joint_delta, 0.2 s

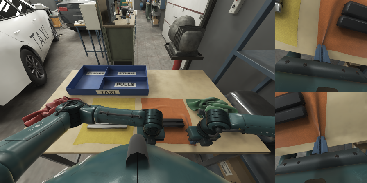R joints 75 72 -110 133 -119 69 67, 280 -270 13, 0 0 -100, 0 -100 0, 2. L joints 58 7 -91 107 58 -95 100, 281 -53 13, 1 0 -100, 0 -100 0, 2. Torso joints 398. Base. Head 0 45. Camera 110 0 528, 71 0 -71, 0 -100 0

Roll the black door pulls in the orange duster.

R496493499497497499505503 L498496499491500502497503 B500500500
